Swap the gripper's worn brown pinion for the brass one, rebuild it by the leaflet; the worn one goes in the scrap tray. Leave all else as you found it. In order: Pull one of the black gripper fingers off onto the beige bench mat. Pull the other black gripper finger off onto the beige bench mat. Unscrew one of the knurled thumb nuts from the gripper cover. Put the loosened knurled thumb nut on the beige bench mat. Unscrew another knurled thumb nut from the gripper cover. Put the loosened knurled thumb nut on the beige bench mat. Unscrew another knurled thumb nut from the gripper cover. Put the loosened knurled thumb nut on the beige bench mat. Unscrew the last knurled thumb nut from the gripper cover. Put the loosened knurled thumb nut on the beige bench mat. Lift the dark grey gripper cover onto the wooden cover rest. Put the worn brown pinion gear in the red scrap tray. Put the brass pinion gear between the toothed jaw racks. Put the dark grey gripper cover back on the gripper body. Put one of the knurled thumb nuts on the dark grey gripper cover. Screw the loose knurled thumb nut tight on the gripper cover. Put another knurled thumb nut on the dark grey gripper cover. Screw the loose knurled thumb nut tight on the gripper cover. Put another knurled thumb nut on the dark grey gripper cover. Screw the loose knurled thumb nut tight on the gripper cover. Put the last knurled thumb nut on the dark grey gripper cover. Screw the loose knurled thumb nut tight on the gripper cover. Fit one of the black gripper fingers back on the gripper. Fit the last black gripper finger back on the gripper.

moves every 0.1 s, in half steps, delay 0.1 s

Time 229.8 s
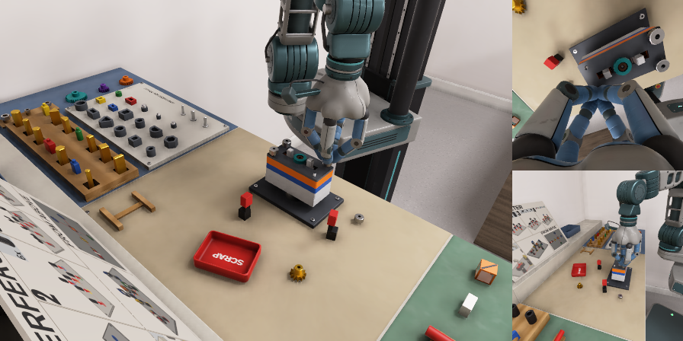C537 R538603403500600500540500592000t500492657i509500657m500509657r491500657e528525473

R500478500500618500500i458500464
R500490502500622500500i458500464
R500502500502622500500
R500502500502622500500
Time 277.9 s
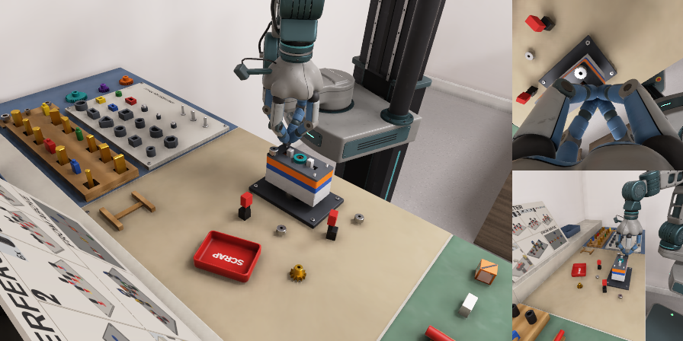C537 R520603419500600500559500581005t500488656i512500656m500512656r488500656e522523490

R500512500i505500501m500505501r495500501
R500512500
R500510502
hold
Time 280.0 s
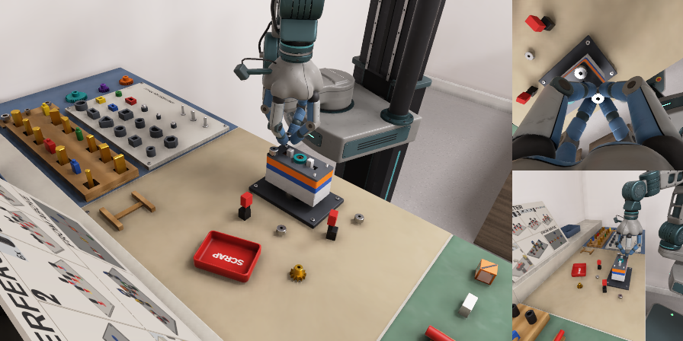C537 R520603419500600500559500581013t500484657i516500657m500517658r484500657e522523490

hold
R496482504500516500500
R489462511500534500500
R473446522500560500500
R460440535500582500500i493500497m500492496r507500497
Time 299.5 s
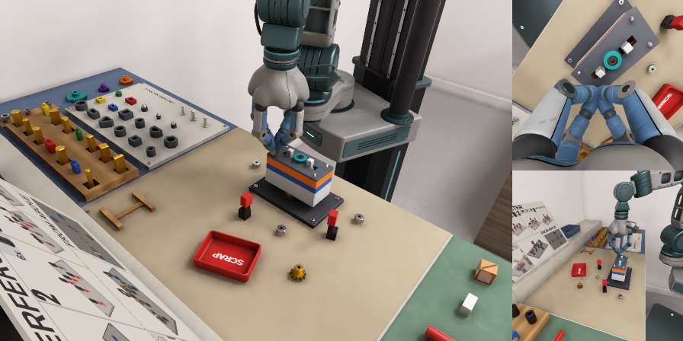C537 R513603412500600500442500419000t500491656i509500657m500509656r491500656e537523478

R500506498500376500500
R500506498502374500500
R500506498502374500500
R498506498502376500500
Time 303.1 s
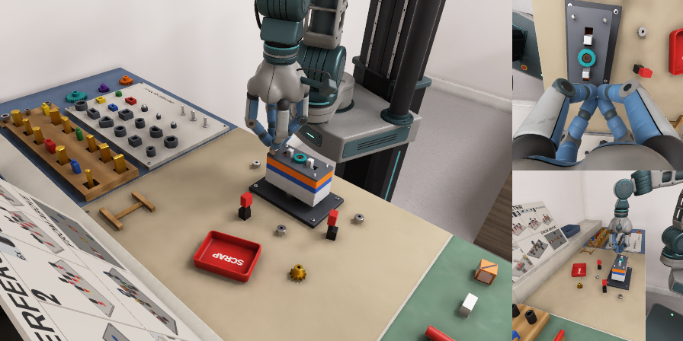C537 R513601412500600500400500496004t500488656i511500657m500511657r488500657e541523477

R500500500500622500500
R500500500500622500500
R500502502500622502500
R500502500500622502500
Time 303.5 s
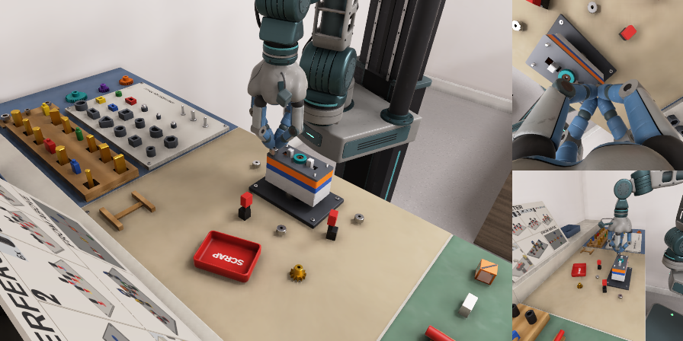C537 R513601412500600500435500576004t500488656i511500657m500511657r488500657e546523474

R500500500498622500500
R500502500498614500500
R500510500500572502500t500502500
R502518500502520502500
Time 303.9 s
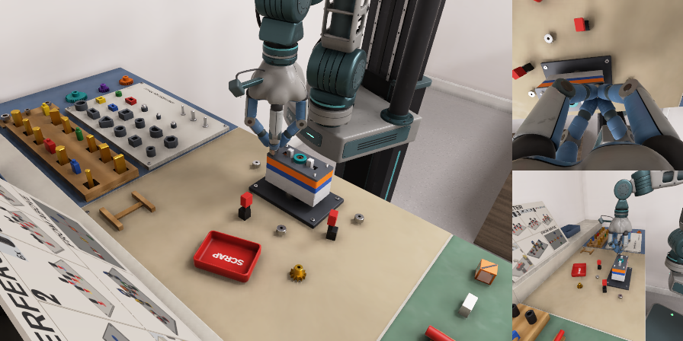C537 R513602412500600500512500599004t500488656i511500657m500511657r488500657e551523472

R500516500500454500500
R500506500500404500500t500502499
R500506500500380500500t500513493i480500488m500481489r519500489
R500506500502376500500t500524484i466500474m500466475r534500475
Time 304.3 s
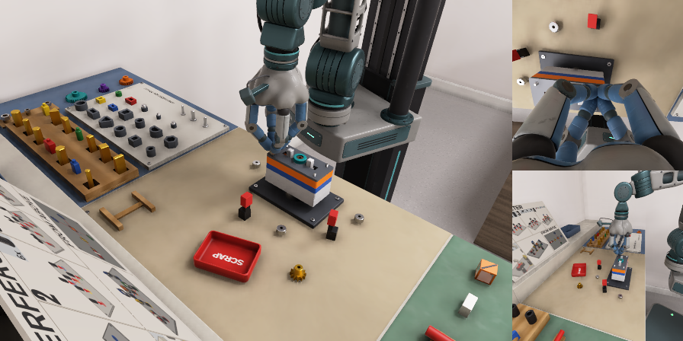C537 R513603412499600500473500596003t500489657i511500657m500511656r489500656e550523472

R498506500500376498500t500528479i459500464m500459465r541500465
R498506500500376498500i460500465m500460466
R498506500500374498500
R498506498502374500500t500527481m500460466r540500466
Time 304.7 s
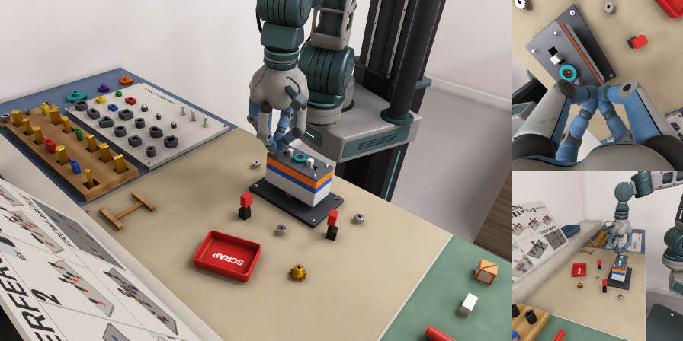C537 R513603412500600500408500539000t500491655i509500656m500509656r491500656e545523474

R498506498502376500500i460500466
R498506498500376498500
R498506498500376498500t500528481i459500466m500459466
R498506498500374500500t500528480i459500465
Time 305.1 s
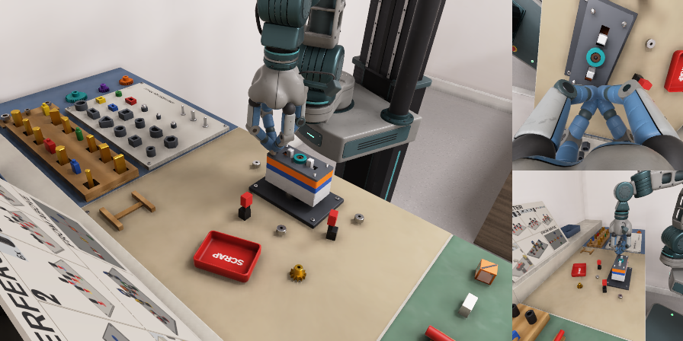C537 R513603412500600500407500463000t500491656i509500656m500509656r491500656e540523477

R498506498500374500500
R498506498502376500500m500459465r541500465
R498506498502376500500
R498506498502376500500
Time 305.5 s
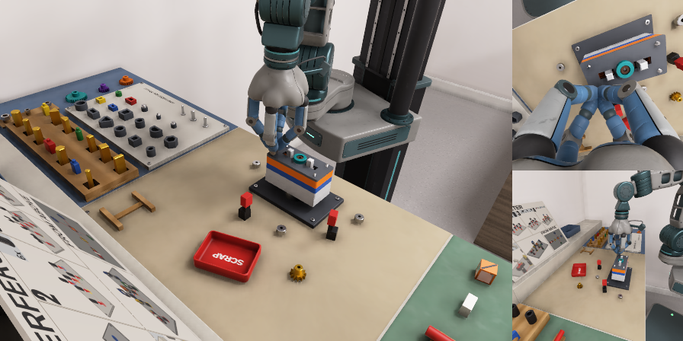C537 R513603412499600500482500402000t500491656i509500656m500509656r491500656e535523479

R500508498500376498500
R500508498500374498500
R500508498500374500500
R500508498502376502500
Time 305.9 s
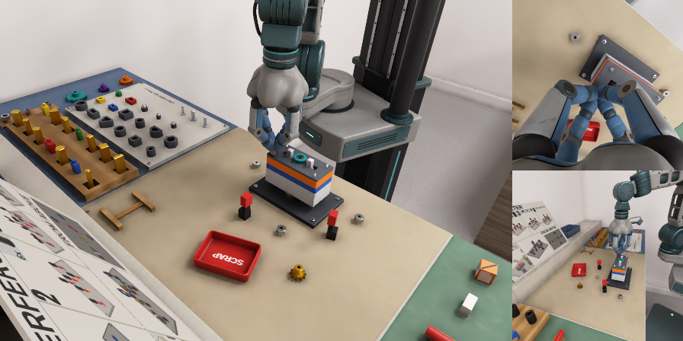C537 R513603412500600500566500425000t500491656i509500656m500509656r491500656e530523480

R500508498502376500500
R500508498500374500500
R500508500500374500500
R500508500500376500500
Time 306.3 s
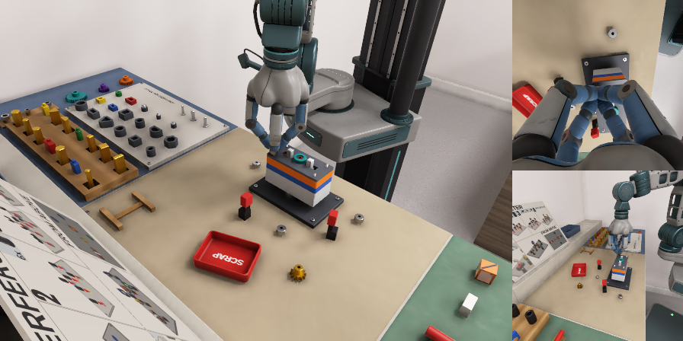C537 R513603412500600500600500505000t500491656i509500656m500509656r491500656e526523481

R500508498502376500500
R500508500500382500500
R500508500500424500500
R500508500500470500500
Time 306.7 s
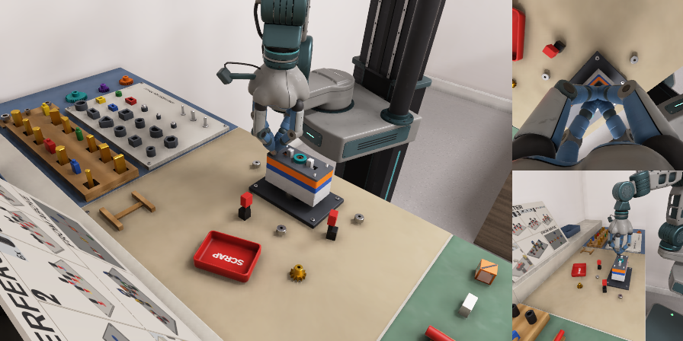C537 R513603412500600500564500577000t500491656i509500656m500509656r491500656e523524482

hold
hold
R500492500500546500500
R500480500500594500500
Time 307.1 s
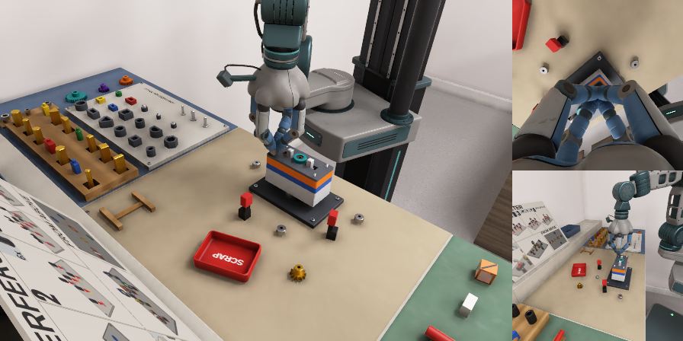C537 R513603412500600500562500578000t500491656i509500656m500509656r491500656e523524482

R500478500500616500500e520496501
R500488500500618500500
R500500498500616500500
R500502500500616502500
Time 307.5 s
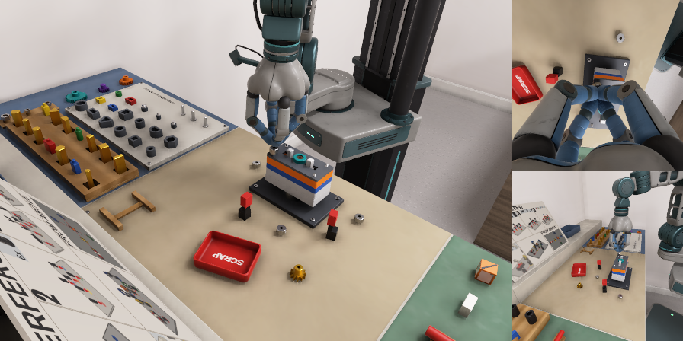C537 R513600411500600500600500507000t500491656i509500656m500509656r491500656e526523482

R500502502500616502500
R500502500500618500500
R500500500500618500500
R500500500500616500500t500524484i464500472m500465472r535500472
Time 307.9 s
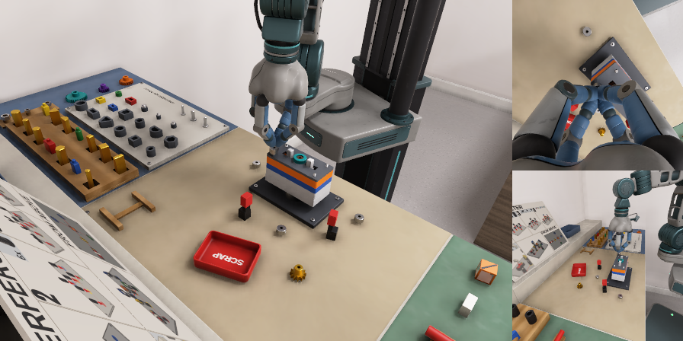C537 R513601412500600500578500437000t500491656i509500656m500509656r491500656e529523481

R500502500500616500500t500518489i472500480m500473480r527500480
R500502500500616500500t500512493i480500487m500481487r519500487
R500500500500616500500t500506497i489500494m500489494r510500494
R500500500500616500500t500500499i498500499m500498499r502500499
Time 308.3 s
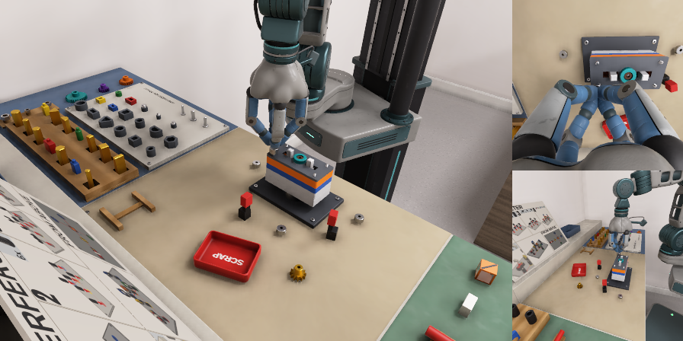C537 R513601412500600500493500400000t500491656i510500657m500510657r490500657e533523480

R500502500500618500500t500500499
R500502502500618500500t500501499i497500498r503500498
R500500500500616502500m500497498r503500498
R500500500500616502500
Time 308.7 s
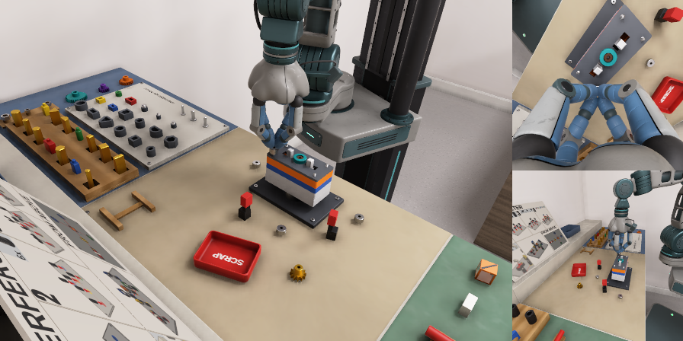C537 R513601412500600500426500432004t500488657i511500658m500511657r489500657e538523478

R500500500500616500500
R500502500498616500500
R500502500500618502500
R500500500500618502500
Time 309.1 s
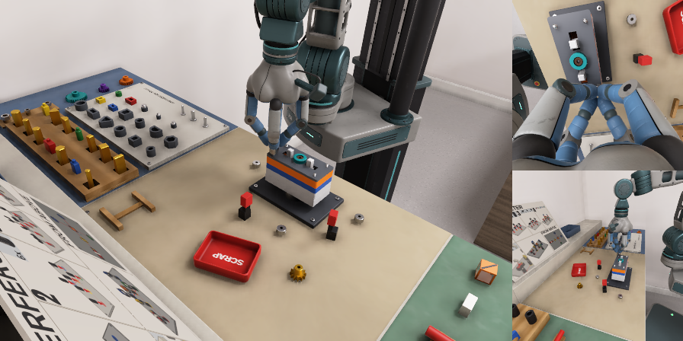C537 R513601412500600500402500522004t500488657i511500657m500511657r488500657e543523476

R500500500500616500500
R500500500498616500500
R500502500500616502500
R500502500500608502500t500503499m500496498r504500498
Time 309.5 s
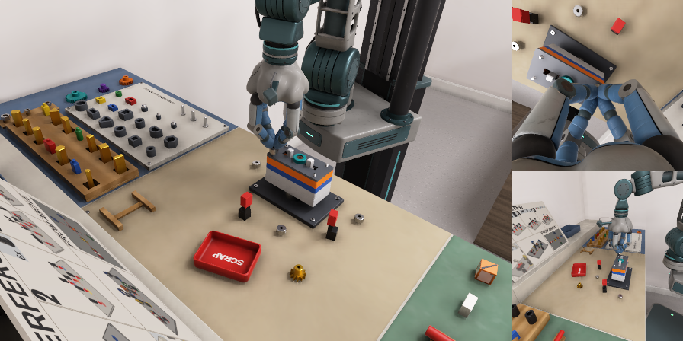C537 R513601412500600500453500588004t500488657i511500657m500511657r488500657e548523473

R500510500500570500500
R500518502500518500500
R500516502500456500500
R500506500500408500500i496500498
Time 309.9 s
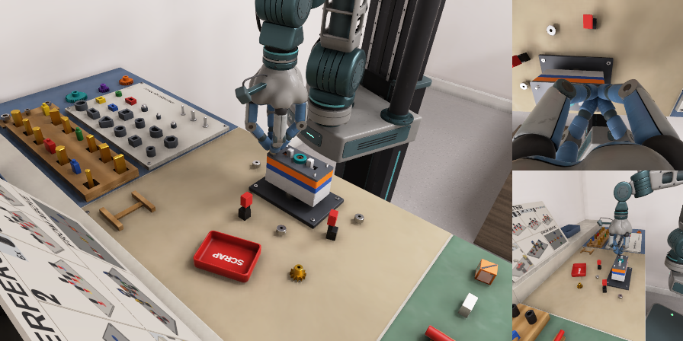C537 R513603412500600500486500599003t500489657i511500657m500511657r489500657e550523471

R500506500500386500500t500513493i480500488m500481489r519500489
R500506500500382500500t500524484i465500473m500466474r534500474
R500506500500380500500t500529479i458500464m500459465r541500465
R498506500502380500500
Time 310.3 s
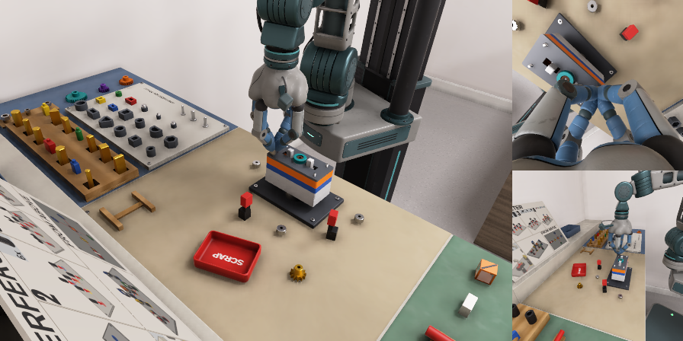C537 R513603412499600500420499560000t500491656i509500656m500509656r491500656e547523474

R498506500502380498500
R498506500502380498500
R498506500500380498500
R500506500500382500500i459500465m500459465r541500465
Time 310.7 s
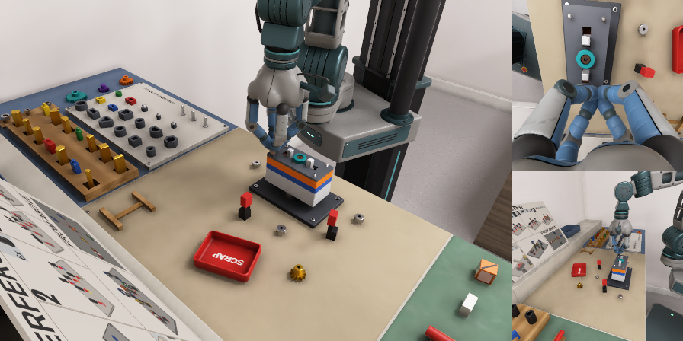C537 R513603412499600500403500478000t500491656i509500656m500509656r491500656e542523476

R500506498502382500500
R498506498502380500500
R498508498502380498500t500528480
R498508498500380498500
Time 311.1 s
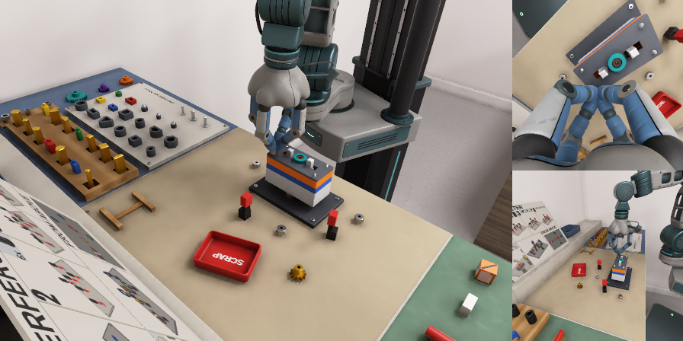C537 R513603412499600500453500412000t500491656i509500656m500509656r491500656e537523478

R498508498500380500500
R500508498500380500500
R500508498502382500500
R500508498502380500500
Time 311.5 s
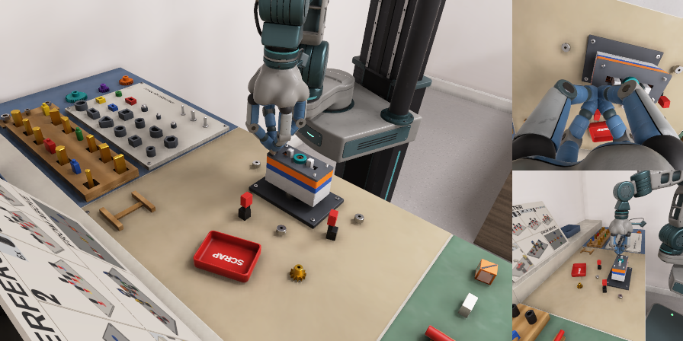C537 R513603412500600500536500407000t500491656i509500656m500509656r491500656e532523480

R500508498500380500500
R500508500500380500500
R500508500500380500500
R500508500502380500500
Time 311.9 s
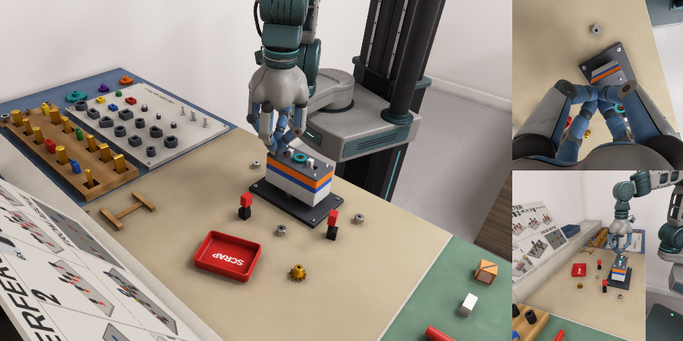C537 R513603412500600500594500466000t500491656i509500656m500509656r491500656e528523481

R498508500502382500500
R500508500500382500500
R500508500500380500500
R500508500500388500500
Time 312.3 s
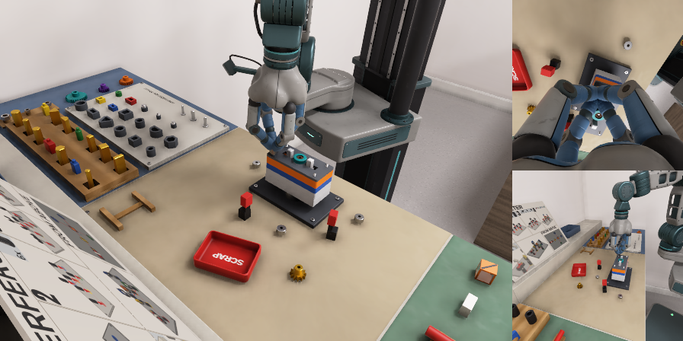C537 R513603412500600500587500549000t500491656i509500656m500509656r491500656e524523481

R500508500500428500500
hold
R500508500500494500500
hold
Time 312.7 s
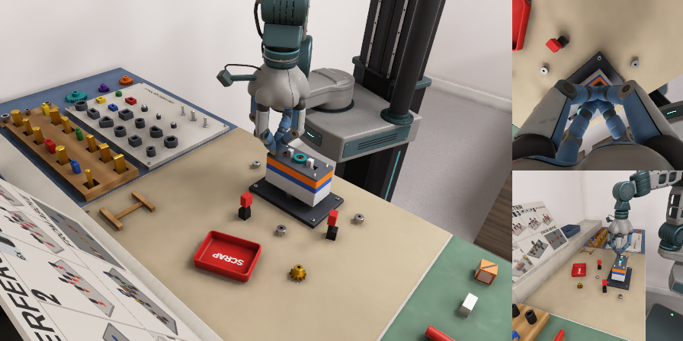C537 R513603412499600500560501580000t500491656i509500656m500509656r491500656e523524482

R500506500t500526482i461500468m500462468r538500468
R500500500t500521487i468500476m500468477r532500477
R500494500500502500500t500518489i472500480m500472481r528500481
R500496500500522500500t500512493i480500487m500480487r520500487
R500500500500540500500t500499498i497500496m500497496r503500496
R500506500500532500500t500490501i509500500m500509500r491500500
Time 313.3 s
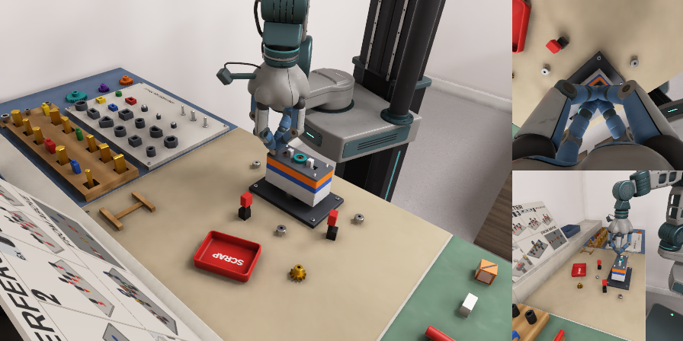C537 R513602412499600500565500576000t500491656i509500657m500509657r491500657e523524482

R500508500t500490502i510500501m500510501r490500501
R500510502
R500512500t500497501
R500512500500500500500
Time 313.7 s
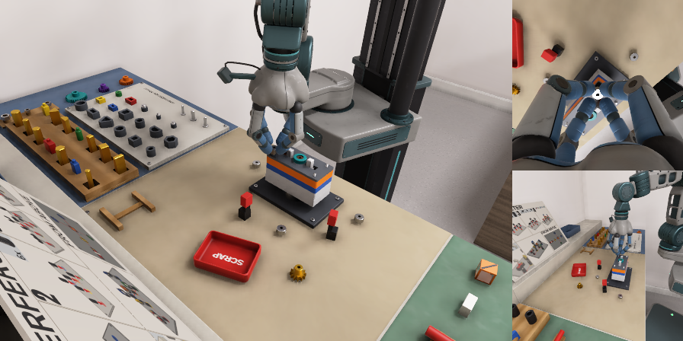C537 R513604412499600500575500566019t500481658i518500657m500518657r482500657e523524482

R500510500t500506500i495500500m500495500r505500500
R500506500t500506500m500495500r505500500
Rt500506500i495500500m500495500r505500500
Rt500502499i497500499m500498499r502500499
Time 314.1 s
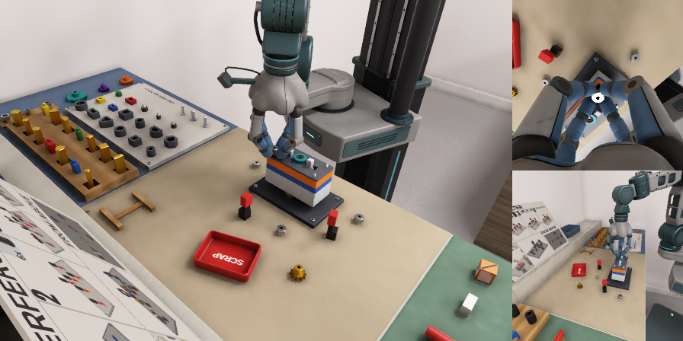C537 R513606412499600500575500566015t500483658i517500658m500517658r483500658e523524481

Rt500505497i493500496m500493496r507500496
Rt500507495i490500494m500489494r510500494
Rt500507496m500490495r509500495
R500498500
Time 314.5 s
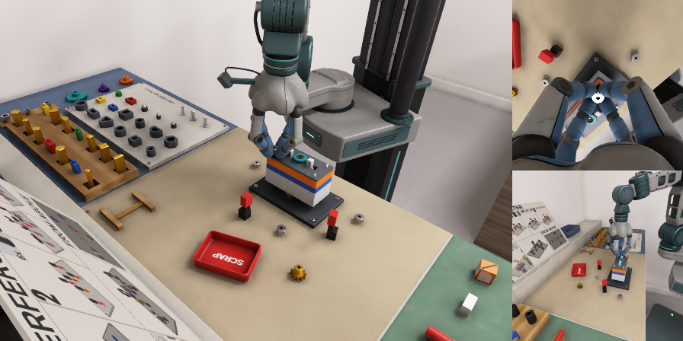C537 R513606412499600500575500566013t500484658i516500657m500517657r484500657e523524481

R500496500i491500496r508500496
R500490500
R500488500
R500486500
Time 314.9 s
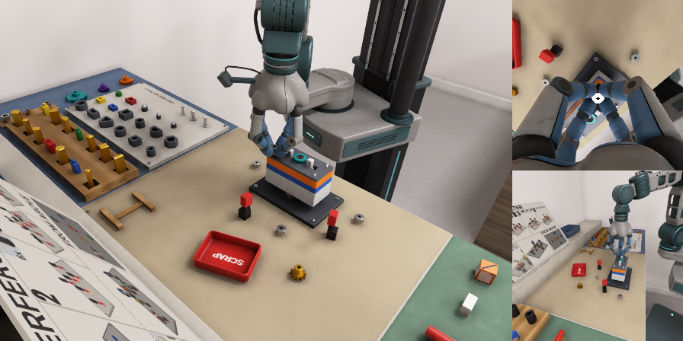C537 R513605412499600500575500566013t500485657i516500657m500517657r484500657e523524481

R500486500
hold
hold
hold
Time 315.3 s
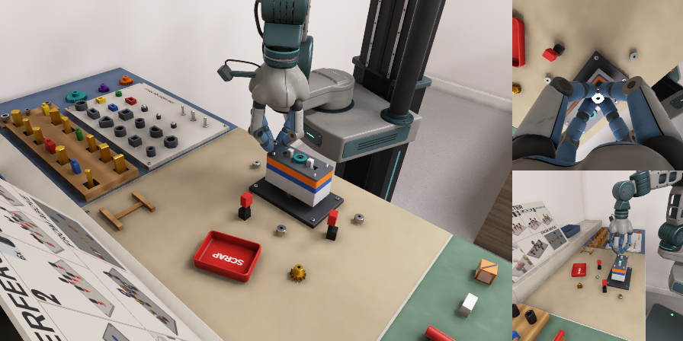C537 R513603412499600500575500566013t500485657i516500657m500517657r484500657e523524482

R496492500500506500500
R490484499500512500500
R476492494500522500500
R461508489500532500500
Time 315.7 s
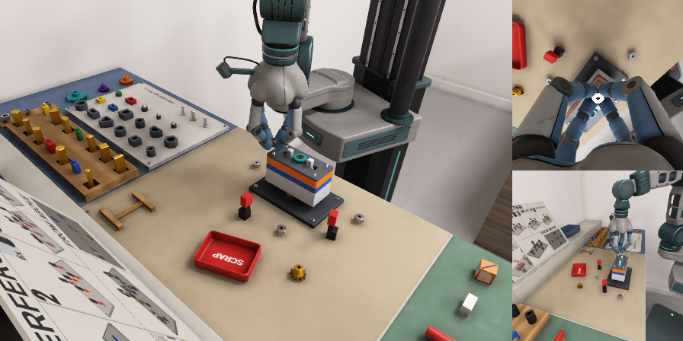C537 R512601412499600500578500563013t500485657i516500657m500517657r484500657e523524482

R447524486500546500500
R439530484500554500500
R443532486500550500500
R453530487500544500500
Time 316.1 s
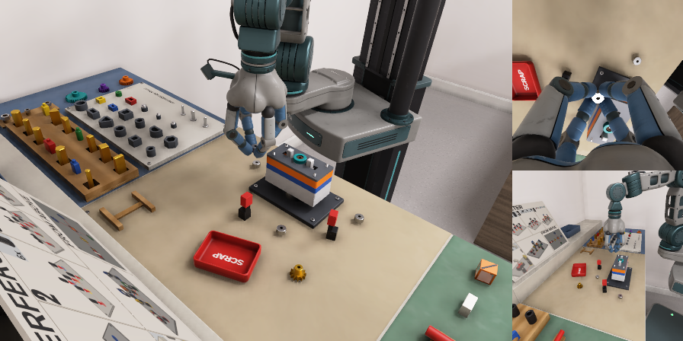C537 R502605409500600501593500536013t500485657i516500657m500517657r484500657e520524476

R465532490498538502500
R476538494498536502500e499504480
R486546497500538502500
R496552498500542500500
